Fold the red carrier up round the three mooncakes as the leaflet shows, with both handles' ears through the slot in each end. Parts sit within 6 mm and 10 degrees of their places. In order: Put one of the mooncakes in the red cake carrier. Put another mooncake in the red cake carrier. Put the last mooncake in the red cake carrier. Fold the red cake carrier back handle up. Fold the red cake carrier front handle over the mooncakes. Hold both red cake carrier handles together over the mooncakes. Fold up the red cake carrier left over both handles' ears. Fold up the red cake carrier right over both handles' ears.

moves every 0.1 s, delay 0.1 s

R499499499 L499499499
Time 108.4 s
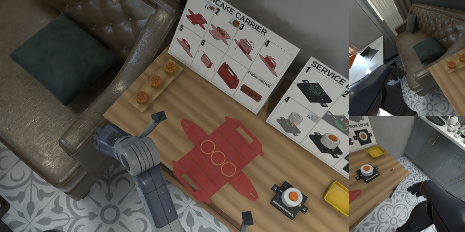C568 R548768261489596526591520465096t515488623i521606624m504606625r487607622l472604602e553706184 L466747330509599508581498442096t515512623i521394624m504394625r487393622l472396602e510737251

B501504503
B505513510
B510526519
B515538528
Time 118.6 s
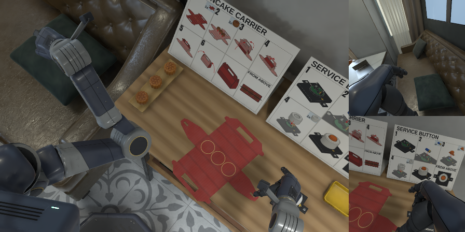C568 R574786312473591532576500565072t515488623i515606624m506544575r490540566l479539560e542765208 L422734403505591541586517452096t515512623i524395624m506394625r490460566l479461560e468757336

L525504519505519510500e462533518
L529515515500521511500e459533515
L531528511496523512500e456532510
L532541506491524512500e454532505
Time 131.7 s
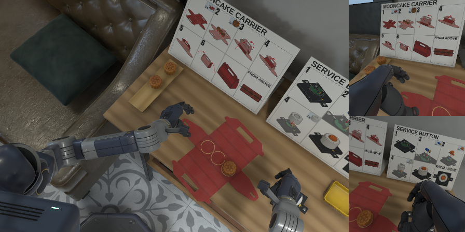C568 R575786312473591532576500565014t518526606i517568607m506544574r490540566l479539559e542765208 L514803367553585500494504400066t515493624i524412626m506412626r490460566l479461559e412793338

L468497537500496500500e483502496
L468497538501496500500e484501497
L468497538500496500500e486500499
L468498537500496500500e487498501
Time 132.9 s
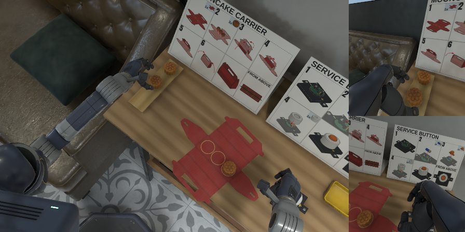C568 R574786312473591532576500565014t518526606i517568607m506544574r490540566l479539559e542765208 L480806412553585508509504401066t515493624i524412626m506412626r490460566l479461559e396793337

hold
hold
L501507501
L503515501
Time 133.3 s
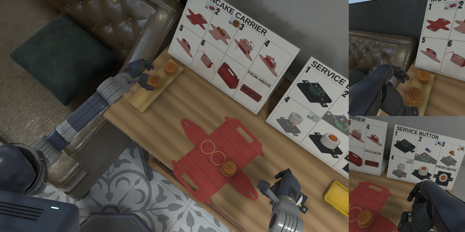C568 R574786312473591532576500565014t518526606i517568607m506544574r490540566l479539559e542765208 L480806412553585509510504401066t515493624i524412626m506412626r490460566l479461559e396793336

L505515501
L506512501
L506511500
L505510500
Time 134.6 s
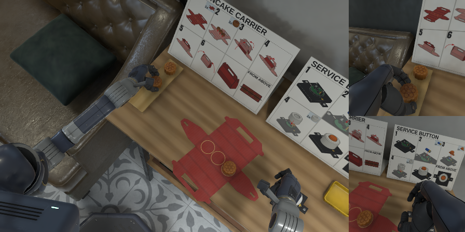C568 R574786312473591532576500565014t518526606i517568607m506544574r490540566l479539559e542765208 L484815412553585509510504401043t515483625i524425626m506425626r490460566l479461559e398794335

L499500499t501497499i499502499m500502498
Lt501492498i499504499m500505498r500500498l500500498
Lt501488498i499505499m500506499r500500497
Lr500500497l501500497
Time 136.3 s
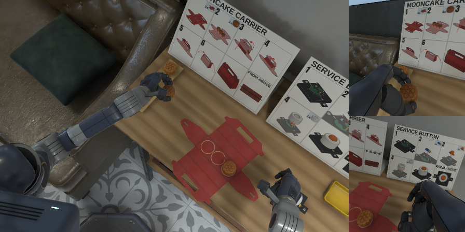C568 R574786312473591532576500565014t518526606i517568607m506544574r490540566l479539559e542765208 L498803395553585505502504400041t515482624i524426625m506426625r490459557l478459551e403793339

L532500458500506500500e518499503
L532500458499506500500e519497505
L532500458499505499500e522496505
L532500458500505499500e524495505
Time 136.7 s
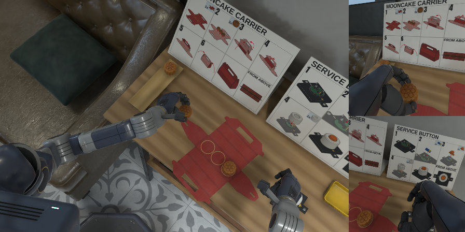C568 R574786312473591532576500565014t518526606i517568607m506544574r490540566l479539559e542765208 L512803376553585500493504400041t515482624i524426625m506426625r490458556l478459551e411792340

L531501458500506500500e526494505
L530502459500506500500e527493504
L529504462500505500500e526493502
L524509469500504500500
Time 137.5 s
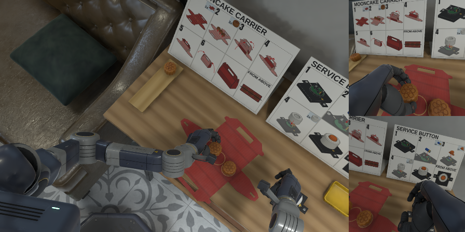C568 R575786312473591532576500565014t518526606i517568607m506544574r490540566l479539559e542765208 L536810345552585494482504402041t515482624i524427625m506426625r490458556l478459551e430789339

L500502498
hold
hold
hold
L502504497
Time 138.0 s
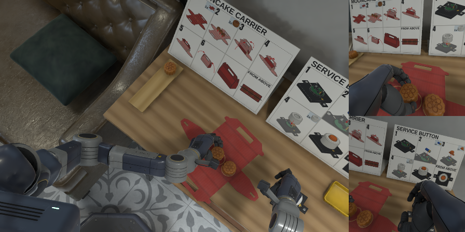C568 R575786312473591532576500565014t518526606i517568607m506544574r490540566l479539559e542765208 L538813343553585494482504402041t515482624i524427625m506426625r490458556l478459551e431789338

L504508495
L503508496
L500507498t500492499i499504499m500505499r500499500
L499504499t500497500i500501500m500502500
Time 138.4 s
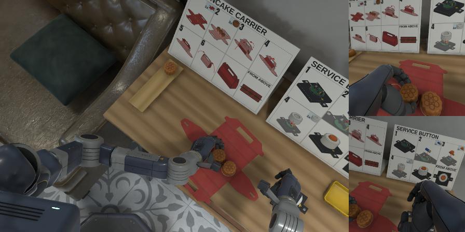C568 R575786312473591532576500565014t518526606i517568607m506544574r490540566l479539559e542765208 L540815341553585494482504402041t515482624i524426625m506426625r490458556l478459551e433789337

Lt500501500i500499500m500499500r500501500
Lt500502500i500498500m500498500r500501500
Lt500503500i500497500m500496500
Lt500504500i500496500m500496500
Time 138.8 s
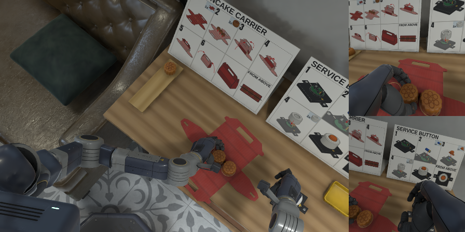C568 R575786312473591532576500565014t518526606i517568607m506544574r490540566l479539559e542765208 L540817341553585494482504402045t515484624i524425625m506424625r490458556l478459551e432789337

Lt500506500i500492500m500492500r500500503l500500503
Lm500494500r500501504l500501503
Lr500501507l501502506
Ll500501503
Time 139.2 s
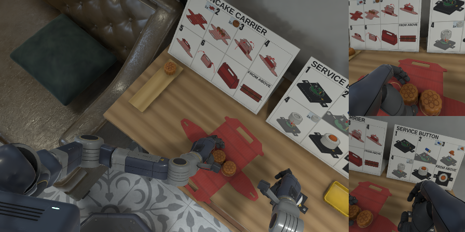C568 R575786312473591532576500565014t518526606i517568607m506544574r490540566l479539559e542765208 L540817341553585494482504402058t515490624i524417625m506416625r490459560l478459554e432789337

Li500499500r500500504
Ll500500502
Lr500500502
hold
Ll501500501
L498498500
L493489500l500500501e498498504
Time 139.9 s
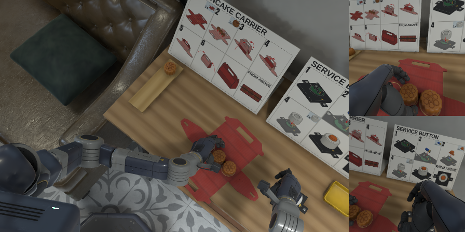C568 R575786312473591532576500565014t518526606i517568607m506544574r490540566l479539559e542765208 L540817341553585494482504402060t515491624i524416625m506416625r490459566l478460558e432789337

L487479502500499500500t500503500i500497500m500497500e495498506
L483474507e492500505
L480475514500498500500e489501505
L478483527500495500500e485502505
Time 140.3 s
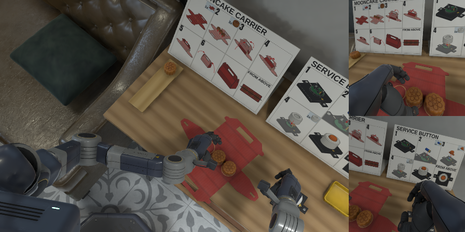C568 R575786312473591532576500565014t518526606i517568607m506544574r490540566l479539559e542765208 L535809343553585494482504402064t515493624i524414625m506414625r490459566l478460559e430789339

L476492538500493500500e482503504
L476496543500492500500e482503504
L476496544500492500500e483502504
L476497544500492500500e484501503
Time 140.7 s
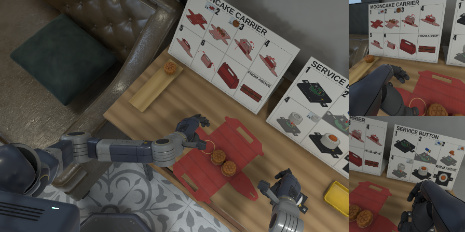C568 R575786312473591532576500565014t518526606i517568607m506544574r490540566l479539559e542765208 L525804358553585499492504400065t515493624i524413625m506413625r490459566l478460559e423790341

L476497544500492500500e486500503
L476496544501492500500e488499505
L476496544501492500500e489498506
L476497544500492500500e491497506
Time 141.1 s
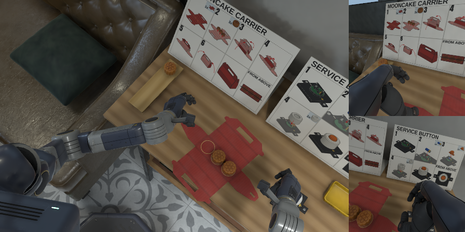C568 R574786312473591532576500565014t518526606i517568607m506544574r490540566l479539559e542765208 L515803378553585506504504400065t515493624i524413625m506413625r490459566l478460559e416791342

L476497544500492500500e492496507
L476496544500492500500e493495509
L476496543500492500500e494494510
L476497543500492500500e495493510
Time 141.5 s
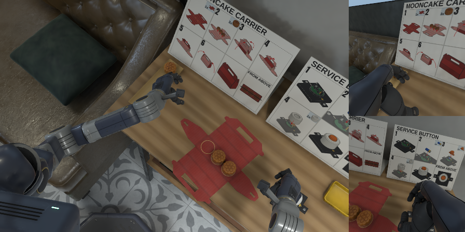C568 R574786312473591532576500565014t518526606i517568607m506544574r490540566l479539559e542765208 L506802396552585511514504401065t515493624i524413625m506413625r490459566l478460559e412789345

L477497543501492500500e496492511
L477498542501492500500e498491511
L481501537500492500500e499491510
L490509525
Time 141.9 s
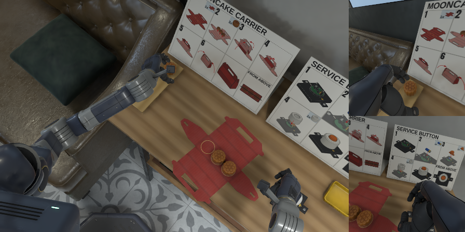C568 R574786312473591532576500565014t518526606i517568607m506544574r490540566l479539559e542765208 L495801418550585518528504404065t515493624i524413625m506413625r490459566l478460559e410786350

L499515513
L502511504
L500503500
hold
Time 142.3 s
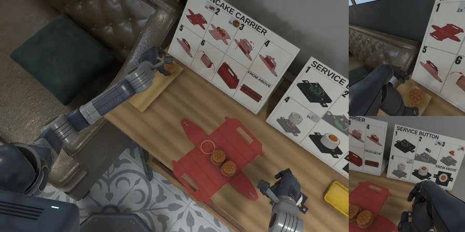C568 R574786312473591532576500565014t518526606i517568607m506544574r490540566l479539559e542765208 L493806426549585520531504405065t515493624i524413625m506413625r490459566l478460559e410784351

hold
L502507499
L505515499
L507515499
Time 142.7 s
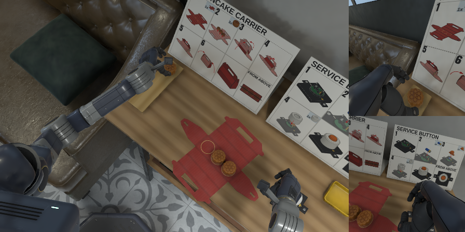C568 R574786312473591532576500565014t518526606i517568607m506544574r490540566l479539559e542765208 L493807426549585520532504405065t515493624i524413625m506413625r490459566l478460559e411785351

L507513500
L506512502
L504510502500499499500
L502505501
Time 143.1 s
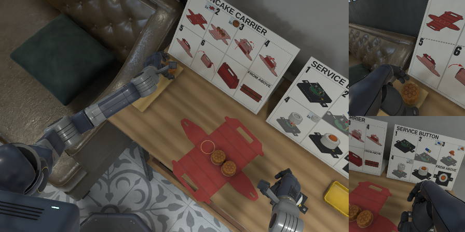C568 R574786312473591532576500565014t518526606i517568607m506544574r490540566l479539559e542765208 L497814426549585520532504405065t515493624i524413625m506413625r490459566l478460559e413785350

hold
L500499499
Lt500495500i500505500m500504500
Lt500487500i500513500m500512500
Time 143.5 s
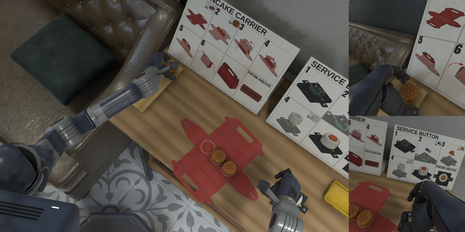C568 R574786312473591532576500565014t518526606i517568607m506544574r490540566l479539559e542765208 L498815427549585520532504405065t515493624i524413625m506413625r490459566l478460559e414785350

Lm500512500
Lt500489500i500512500m500512500
Lt500496500i500505500m500505500
Lt501499500i499500500m500501499
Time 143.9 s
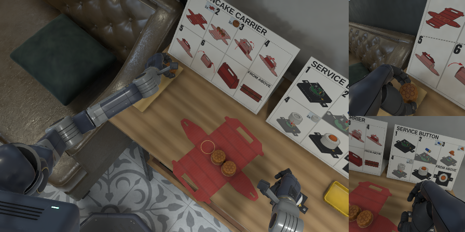C568 R574786312473591532576500565014t518526606i517568607m506544574r490540566l479539559e542765208 L498815427549585520532504405043t515483624i524425625m506424626r490459566l478460559e414785350

Lt501493499i499501500m500502499r500500498l501500499
Lt501488498i499504499m500504498r500500497l501500497
hold
Lt500488498i500507499m500507498r500500497l501500498
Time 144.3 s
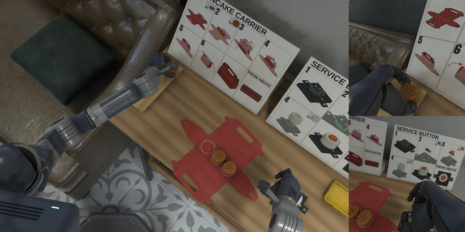C568 R574786312473591532576500565014t518526606i517568607m506544574r490540566l479539559e542765208 L498815427549585520532504405042t515482624i524425626m506425625r490459564l479460558e414785350

Lr500500497l500500498
Ll500500498
Lr500500497l500500498
L499497499
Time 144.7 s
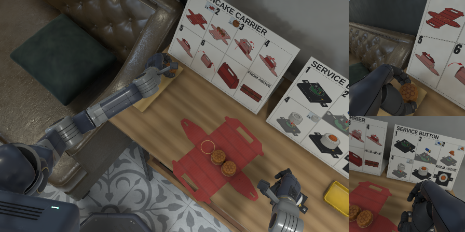C568 R574786312473591532576500565014t518526606i517568607m506544574r490540566l479539559e542765208 L498815427549585520532504405041t515482624i524426626m507425625r490460561l479460555e414785350

L499487500r500499497l500499498
L499476499e500493508
L502472491500502500500e499494508
L507474480500504500500t501488498r499499499l500499499
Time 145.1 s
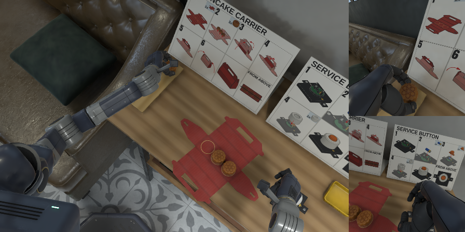C568 R574786312473591532576500565014t518526606i517568607m506544574r490540566l479539559e542765208 L498810426549584521532504405041t514482624i524426626m507425625r491459558l479459553e414784351

L512484468500507500500
L516494458500510500500
L518500454500510500500r500499499l500500499e499508489
L518501453500510500500e500507491
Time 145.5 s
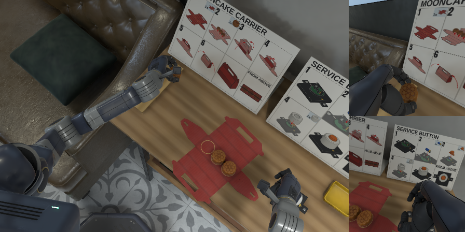C568 R574786312473591532576500565014t518526606i517568607m506544574r490540566l479539559e542765208 L503803413551584515522504403041t515482624i524426626m507425625r490458557l478458552e413786349

L518500454500511500500
L518500454500511500500
L518501454500510500500
L517501454500510500500e505503494
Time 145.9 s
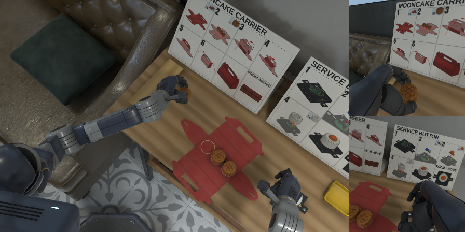C568 R574786312473591532576500565014t518526606i517568607m506544574r490540566l479539559e542765208 L511803392553585507507505400041t515482624i524426626m507425625r490457556l478459551e413789344

L518500454500510500500e505502496
L517501455500510500500e507502496
L517503457500511500500
L517505461500510500500
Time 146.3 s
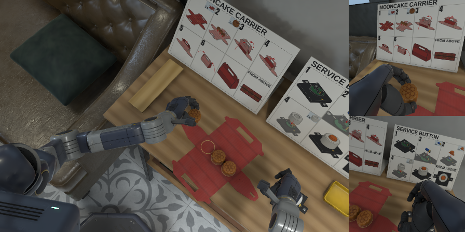C568 R574786312473591532576500565014t518526606i517568607m506544574r490540566l479539559e542765208 L519804371553585500492505400041t515482624i524426626m507425625r490457556l478459551e416791342

L516509468
L514514475499502500500
L512516482
L509515487e507499499
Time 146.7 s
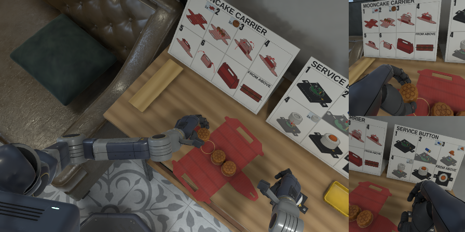C568 R575786312473591532576500565014t518526606i517568607m506544574r490540566l479539559e542765208 L526807358553585495482505402041t515482624i524426626m507425625r490457556l478459551e420792339

L505508493
hold
hold
L498499499
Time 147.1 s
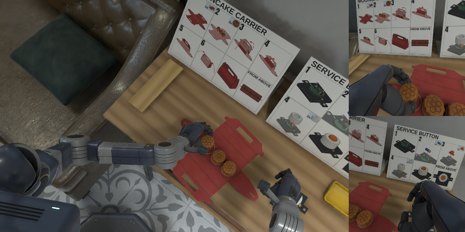C568 R575786312473591532576500565014t518526606i517568607m506544574r490540566l479539559e542765208 L530812353553585494482504402041t515482624i524426626m507425625r490457556l478459551e422792339

L499500499
L501504497
L503507494
L502508495
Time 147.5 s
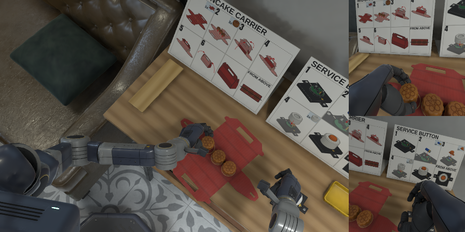C568 R575786312473591532576500565014t518526606i517568607m506544574r490540566l479539559e542765208 L530814352553585494482504402041t515482624i524426626m507425625r490457556l478459551e422792338

L500508498t502491499i499505499m500505499
Lt501497500i500502500m500502500
Lt500501500i500499500m500499500
Lt499502500i500498500m500498500
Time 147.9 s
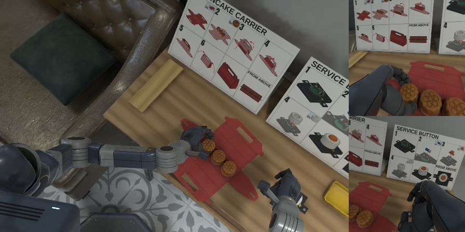C568 R575786312473591532576500565014t518526606i517568607m506544574r490540566l479539559e542765208 L531817351553585494482504402042t515483624i524426626m507425625r490457556l478459551e422792337

Lt499503500i500496500m500496500
Lt500504500i500496500m500496500
Lt500506500i500492500m500493500r500500503l500500503
Lr500501504l500501503
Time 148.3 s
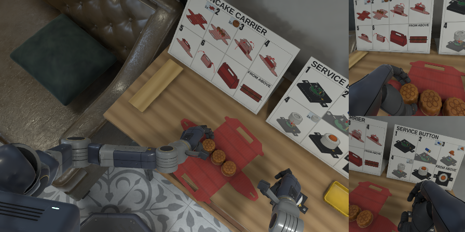C568 R575786312473591532576500565014t518526606i517568607m506544574r490540566l479539559e542765208 L531816351553585494482504402051t514487625i524421626m507420625r490457556l478459551e422792337

Lr500502507l501502506
Lr500501504l501501503
Lr500499503l500500503
Lr500500502l500500502
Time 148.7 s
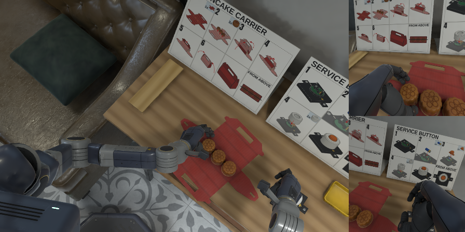C568 R575786312473591532576500565014t518526606i517568607m506544574r490540566l479539559e542765208 L531816351553585494482504402060t514491625i524416626m507416625r490459562l478460556e422792337

Lr500500502
hold
Lr500501501l501500501
R499500502 L498498500r500501501
R498503511498500498500i500499500 L495489500r500501501
R496508523495500496500 L492481501t501496500i499504500m500504500l500501501
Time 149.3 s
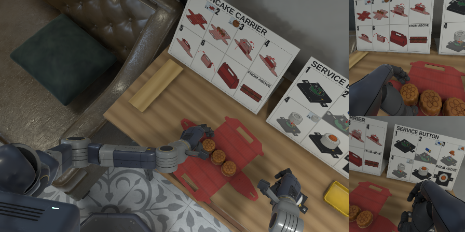C568 R575787313473591532576500564014t518526606i517568607m506544574r490540566l479539559e542765208 L531816351553585494482504402060t514491625i524416626m507416625r490460565l479460559e422792337

R494512536493500494500 L491482504501504499500t501488500i499511500m500512500
R494515543492500493500 L491488507501508499500i500512500m500512500
R493516546492500492500e509486547 L492494508501513499500t500490500i500505500m500505500e483499506
R493516546492500492500e505485550 L494498508501516499500t500497500i500504500m500504500
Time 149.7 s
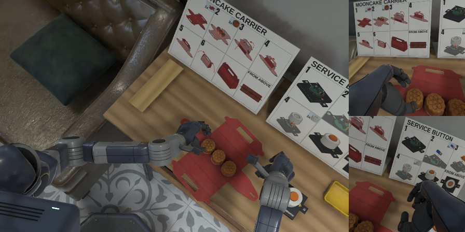C568 R573793329481596521576501565014t518526606i517567607m506543574r490540566l479539559e547762222 L527809353553584490474506404038t515480625i524427626m507427625r490460566l479461560e419793338

R494516546492500492500e500486553 L494499509501517499500t500501500i500501500m500501500
R494516546492500492500e494487556 L494500509501518498500t500497499i500505499m500504499l500499499
R494517546492500492500e488486558 L494500509501518498500t500498500i500501500m500501500l500499500
R494518543492500492500 L494500510501517499500t500496499i500502499m500502499
